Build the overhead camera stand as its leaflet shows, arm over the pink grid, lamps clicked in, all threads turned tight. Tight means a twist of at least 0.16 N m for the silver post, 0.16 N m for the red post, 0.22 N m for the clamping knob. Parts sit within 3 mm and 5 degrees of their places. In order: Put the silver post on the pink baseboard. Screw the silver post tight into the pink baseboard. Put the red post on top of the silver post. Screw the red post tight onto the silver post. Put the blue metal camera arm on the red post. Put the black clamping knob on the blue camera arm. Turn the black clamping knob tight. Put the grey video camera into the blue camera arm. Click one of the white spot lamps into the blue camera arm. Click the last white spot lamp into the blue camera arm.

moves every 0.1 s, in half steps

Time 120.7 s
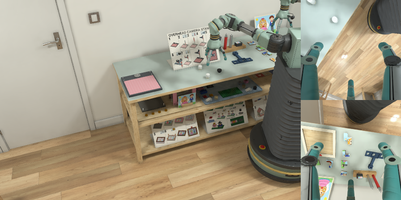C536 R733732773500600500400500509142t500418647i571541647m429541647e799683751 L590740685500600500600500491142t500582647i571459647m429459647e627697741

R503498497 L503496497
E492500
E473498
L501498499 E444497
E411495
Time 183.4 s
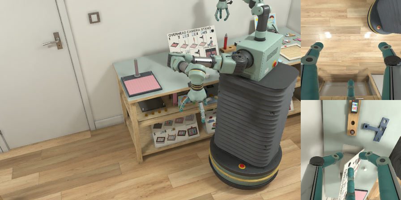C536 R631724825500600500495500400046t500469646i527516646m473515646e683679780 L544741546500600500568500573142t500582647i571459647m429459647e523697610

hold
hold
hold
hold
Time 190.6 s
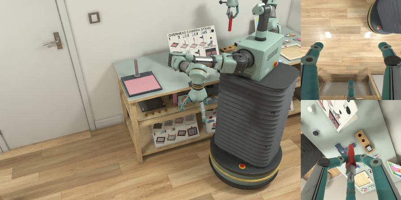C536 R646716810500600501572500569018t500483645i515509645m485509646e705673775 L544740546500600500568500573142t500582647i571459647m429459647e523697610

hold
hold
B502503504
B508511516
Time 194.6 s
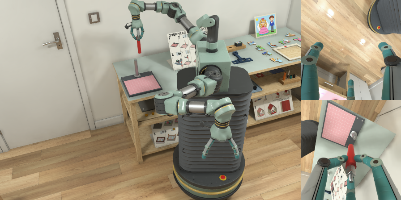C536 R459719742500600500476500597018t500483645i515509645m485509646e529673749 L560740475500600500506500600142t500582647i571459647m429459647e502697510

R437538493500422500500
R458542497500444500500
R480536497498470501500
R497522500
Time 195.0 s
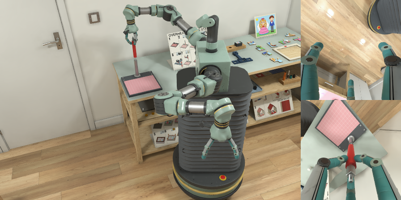C536 R451727741501600500447500585018t500483645i515509645m485509646e521676745 L559740474500600500506500600142t500582647i571459647m429459647e502697510

hold
hold
R503496500501500502500
hold
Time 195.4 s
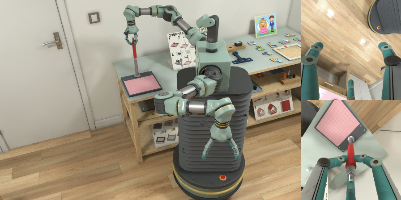C536 R451727741500600500446500584018t500483645i515509645m485509646e521677746 L560740474500600500506500600142t500582647i571459647m429459647e502697509

hold
hold
Rt499521488m529484479
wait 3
R503498500
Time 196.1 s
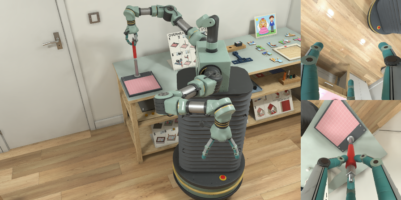C536 R451727741500600500446500584018t500483645i515509645m485509646e521677746 L560740474500600500506500600142t500582647i571459647m429459647e502697509

R502500499
R502502499499500498500
R502504499
R502504499
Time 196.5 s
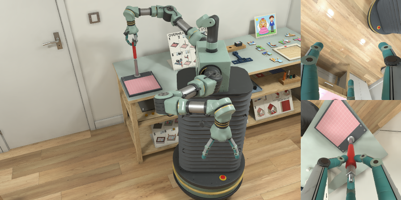C536 R451728741500600500446500584018t500483645i515509645m485509646e521677746 L560740474500600500506500600142t500582647i571459647m429459647e502697509

R502504499
R503504500
R503504500
R503504500
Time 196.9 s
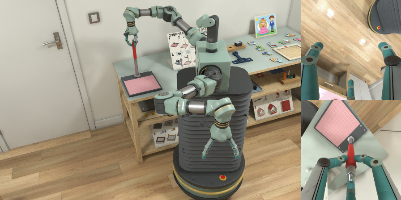C536 R451730741500600500446500584018t500483645i515509645m485509646e521678746 L560740474500600500506500600142t500582647i571459647m429459647e502697509

R503502500
R503502500
R503502500
R504502499
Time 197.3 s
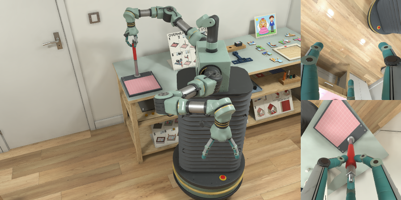C536 R451731741501600500446500584018t500483645i515509645m485509646e521678746 L560740474500600500506500600142t500582647i571459647m429459647e502697509

R504502499
R503500500
R503500500
R503502500
R503504500
R501506502
R501496502
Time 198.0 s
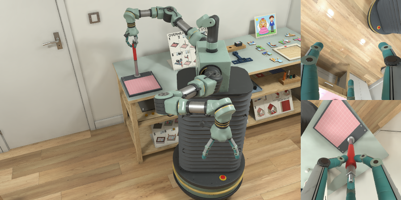C536 R451732741500600500446500584018t500483645i515509645m485509646e521679747 L560740474500600500506500600142t500582647i571459647m429459647e502697510

hold
hold
R503498500
hold
hold
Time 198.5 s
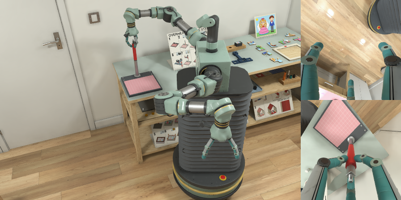C536 R451731741500600500446500584018t500483645i515509645m485509646e521679747 L560740474500600500506500600142t500582647i571459647m429459647e502697510

R503498500500510500500
R503500500500522500500
R503500500500544500500
R501500502500568500500
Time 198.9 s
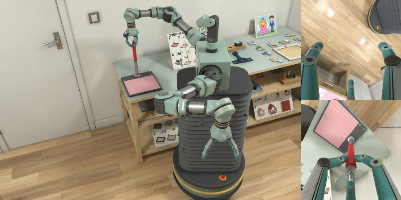C536 R451731741500600500458500591018t500483645i515509645m485509646e521679747 L560740474500600500506500600142t500582647i571459647m429459647e502697510

R501500502500594500500
R501498502500610500500
R501498502500620500500
R501498502500624500500t499521489i472487482m529483479
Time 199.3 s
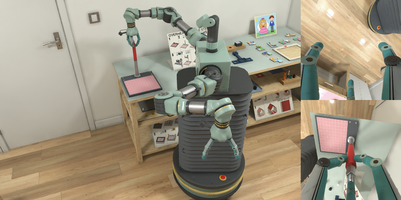C536 R451732741500600500521500598018t500483645i515509645m485509646e520680747 L560740474500600500506500600142t500582647i571459647m429459647e502697510

R501498502500624500500
R501498502502624499500
R503498500502624499500
R503498500502624499500
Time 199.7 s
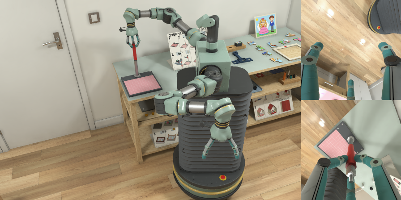C536 R451732741501600500584500554018t500484645i514509645m485509646e520682747 L560740474500600500506500600142t500582647i571459647m429459647e502697510

R503498500501624502500
R501496502501624502500
R503496500500624500500
R503496500500624500500
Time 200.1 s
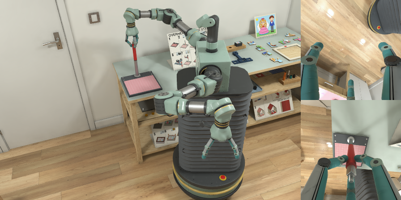C536 R451732741500600500598500479018t500484645i515509646m485509646e520683748 L560740474500600500506500600142t500582647i571459647m429459647e502697510

R503496500500626500500
R503496500502624499500
R503496500500624500500
R503496500500624500500
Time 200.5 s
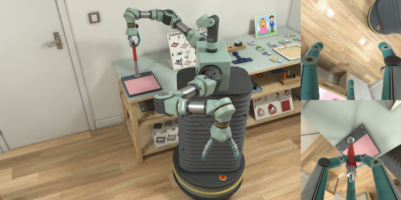C536 R451732741500600500554500416018t500484645i515509646m485509646e520685749 L560740474500600500506500600142t500582647i571459647m429459647e502697510

R503496500500624500500
R503496500502624499500t499520488i472486480m529482478
R502494499502624499500
R502494499500626500500
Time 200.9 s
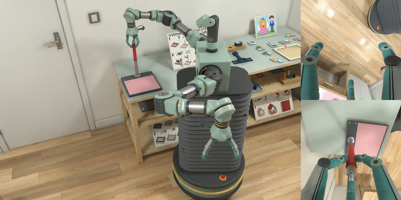C536 R451732741501600500478500402018t500484645i515509646m485509646e519687749 L560740474500600500506500600142t500582647i571459647m429459647e502697509

R502494499500624500500
R503494500500624500500
R502494499500624500500
R502494499500624500500
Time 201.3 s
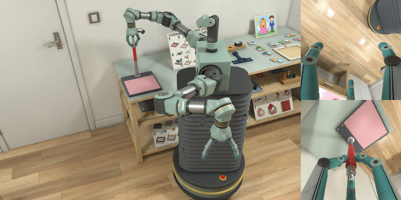C536 R451732741501600500415500447018t500483645i515509646m485509646e519690750 L560740475500600500506500600142t500582647i571459647m429459647e502697509

R503494500500624500500
R503494500502618499500
R503492500500582500500
hold
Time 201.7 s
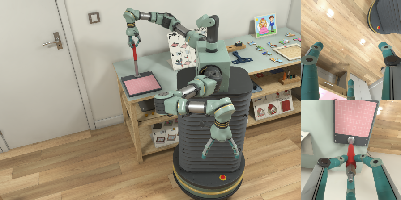C536 R451732741501600500401501515018t500483645i515509646m485509646e518692750 L559740475500600500506500600142t500582647i571459647m429459647e502697509

Rt499521488i472487481
hold
hold
R503496500500500500500
hold
hold
hold
hold
R503496500
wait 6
R503494500500498500500t499517491i477490486m524486484
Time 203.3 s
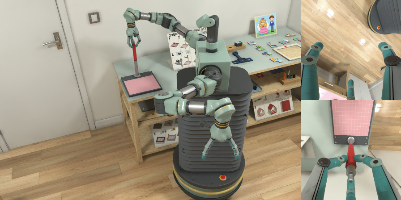C536 R451732741501600499402501519018t500483645i515509646m485509646e518692750 L560740474500600500506500600142t500582647i571459647m429459647e502697509

R503494500501496502500t500507497i491496496m510494495
R502494499501490502500t500499500i501500500m499500500
R503494500500480500500t500498500i502501500m499501500
R503496500500460500500t500497500i502501500m498502500
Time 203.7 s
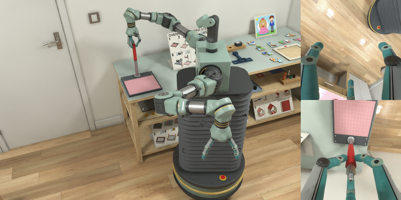C536 R451731741500600500401500510023t500481646i517510646m483510646e518692750 L560740474500600500506500600142t500582647i571459647m429459647e502697509

R503496500500438500500i502501499m498502499
R501498502500410500500
R501498502500388500500
R503498500500376500500t500499500i502501501m499501501
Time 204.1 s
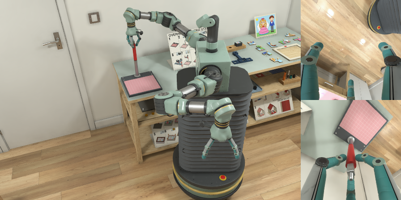C536 R451731741500600500411500454027t500479646i518511645m481511646e518690749 L560740474500600500506500600142t500582647i571459647m429459647e502697509

R502498499500372500500t500498500m499501501
R502498499498372501500i502501501m499501501
R503498500498372501500t500498500m499500500
R503496500498374501500
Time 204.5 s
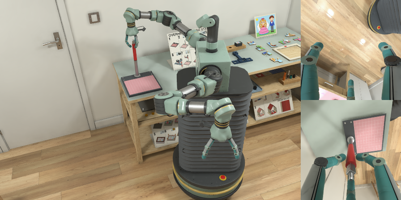C536 R451731741500600500473500404030t500477646i520512646m480512646e519688749 L560740474500600500506500600142t500582647i571459647m429459647e502697510

R503498500500374500500m499500500
R501498502500372500500
R501498502500372500500
R503496500500372500500
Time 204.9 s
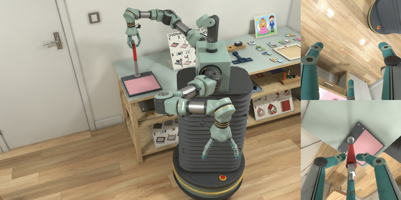C536 R451731741501600500551500414031t500476646i520512646m479512646e520685748 L560740474500600500506500600142t500582647i571459647m429459647e502697510

R503496500498372501500
R503498500498372501500
R503498500498372501500
R503498500500374500500
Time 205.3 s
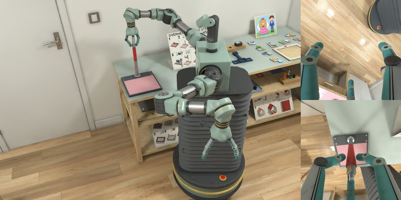C536 R451731741500600500597500477031t500476646i520512646m479512646e520683748 L560740474500600500506500600142t500582647i571459647m429459647e502697510

R503498500500372500500
R503498500498372501500
R503498500498372501500
R503496500498374501500
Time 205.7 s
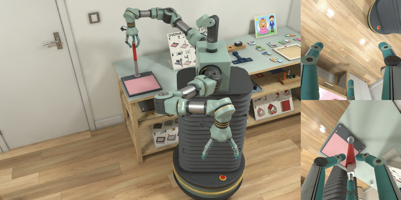C536 R451731741501600500584500555031t500476646i520512646m479512646e520681747 L560740474500600500506500600142t500582647i571459647m429459647e502697510

R503498500500372500500
R501498502498372501500
R503498500498372501500
R503496500498374501500
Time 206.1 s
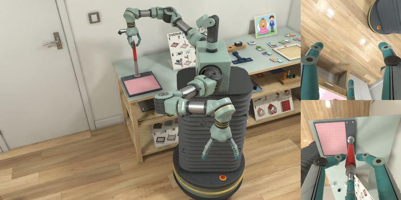C536 R451731741501600500528500596031t500476646i520512646m479512646e521680747 L560740474500600500506500600142t500582647i571459647m429459647e502697510

R503498500500372500500
R503498500500372500500
R503498500500380500500
R503496500498418501500
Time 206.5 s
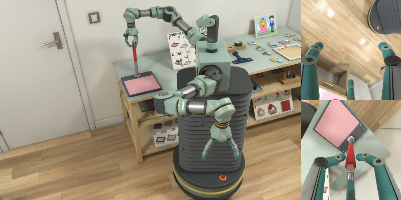C536 R451731741501600500444500583031t500476646i520512646m479512646e521678746 L560740474500600500506500600142t500582647i571459647m429459647e502697510

R503498500498460501500
hold
hold
hold
R501498502500502500500t500503500i497498500m503498500
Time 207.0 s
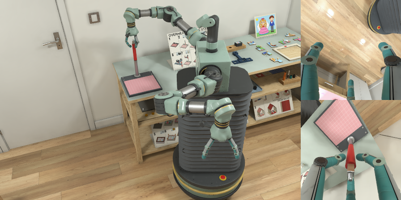C536 R451731741500600500436500577031t500476646i520512646m479512646e521678746 L560740474500600500506500600142t500582647i571459647m429459647e502697510

R501496502500506500500i496498500m504498500
R503496500500512500500t500504500i496498500m504498500
R503498500500520500500t500504501i496497500m504498500
R503498500500540500500i496497500m504498500
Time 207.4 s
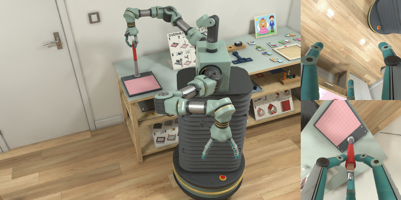C536 R451731741500600500443501582022t500480647i516510647m483510647e521678746 L560740474500600500506500600142t500582647i571459647m429459647e502697510

R503498500500562500500t500499500i496497500m500499500
R503498500500590500500t500508496i489494495m510493495
R503500500502610499500t500518490i479489486m521487486
R503500500502624499500t500522488i475488482m525484482
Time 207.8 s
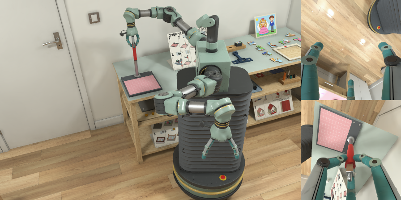C536 R451731741501600500498500600019t500482646i514507646m485510646e521679747 L559740474500600500506500600142t500582647i571459647m429459647e502697510

R504498499502628499500t500522488i473487481m527482480
R503496498501628502500t500522487i472487480m527481479
R503496498501628502500t500522488
R502496499500628500500
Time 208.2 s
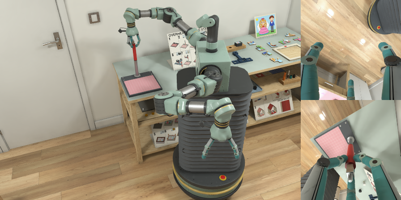C536 R451731741500600500571500570018t500482645i514507646m485510646e521680747 L560740475500600500506500600142t500582647i571459647m429459647e502697510

R502496499500628500500
R502496499500628500500
R500496497503628500500
R500496497502628499500
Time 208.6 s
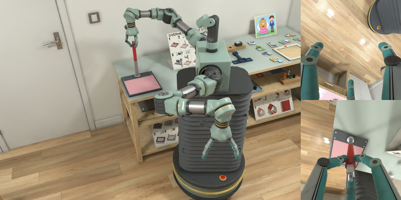C536 R451732741501600500600499497018t500483645i514507646m485510646e520682748 L560740475500600500506500600142t500582647i571459647m429459647e502697510

R500496497500628500500
R500496497500628500500
R502496499501628502500i472488480m526479479
R499496498502628499500
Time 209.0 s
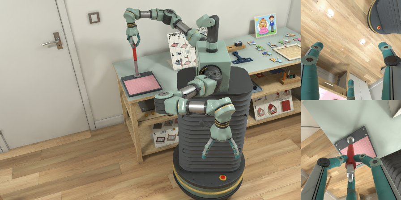C536 R451732741500600500566500425018t500483645i514508646m485510646e520684748 L560740475500600500506500600142t500582647i571459647m429459647e502697510

R499496498502628499500
R499496498502628499500
R500496500501626502500
R498496501501628502500
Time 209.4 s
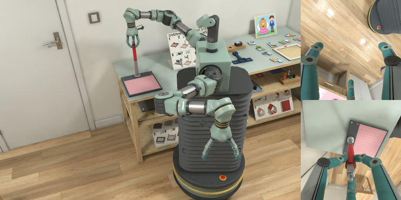C536 R451732741500600500492500400018t500483645i514508646m485510646e519686749 L560740474500600500506500600142t500582647i571459647m429459647e502697510

R498496501501628502500
R498496501502628499500
R498496501502628499500i471489480
R500496503500628500500
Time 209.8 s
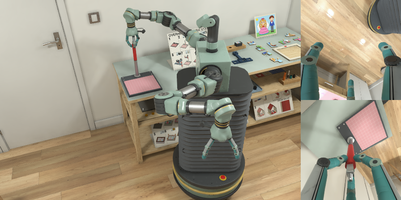C536 R451732740501600500422501438018t500482645i514507646m485509646e518688749 L560740474500600500506500600142t500582647i571459647m429459647e502697510

R500496503501628502500
R500496503501628502500
R501496502500620500500
R502496503500582500500
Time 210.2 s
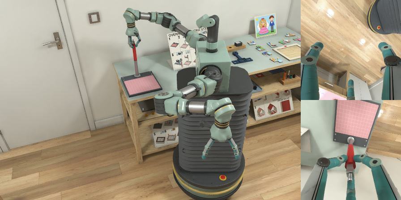C536 R451732740500600500401500510018t500482645i514508646m485509646e518691749 L560740474500600500506500600142t500582647i571459647m429459647e502697510

R502496503500540500500
hold
hold
hold
R502496503500498500500t500511495i484494492m514488492
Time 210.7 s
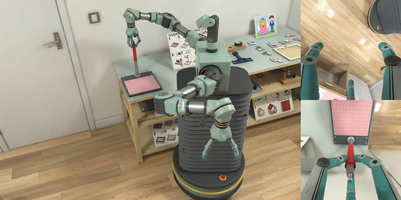C536 R451732741500600500402501520018t500482645i514508646m485509646e518692750 L560740474500600500506500600142t500582647i571459647m429459647e502697509

R502496503500494500500t500499500i499500500m501500500
R501496502500488500500t500499500i501501500m499501500
R501498502500480500500t500498500i502501500m498501500
R502498503500460500500t500498499i502502499m498501499
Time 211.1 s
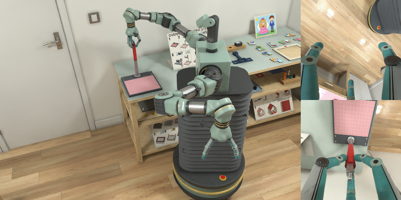C536 R451732741501600500401501511023t500479646i516509646m483510646e518691749 L560740474500600500506500600142t500582647i571459647m429459647e502697509

R503498500500436500500
R503498500498408501500
R502498499498388501500
R503498500498376501500i502501500m499501500
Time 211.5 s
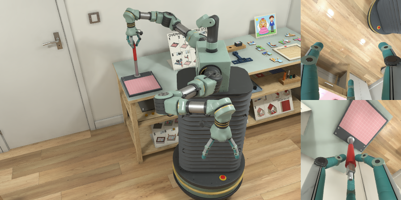C536 R450732741500600499411500454026t500478645i517510646m482511646e518690749 L560740474500600500506500600142t500582647i571459647m429459647e502697510

R503496500500374500500t500500501m498501501
R503498500500372500500
R503498500498372501500t500499501i502501501
R503498500498372501500
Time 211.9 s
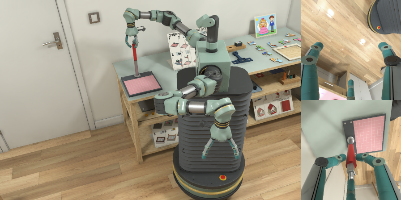C536 R451732741501600500472500404029t500478646i520512646m480512646e519687749 L560740474500600500506500600142t500582647i571459647m429459647e502697510

R503498500498372501500t500498500
R502496499500372500500m499500500
R502498499500372500500
R503498500500372500500
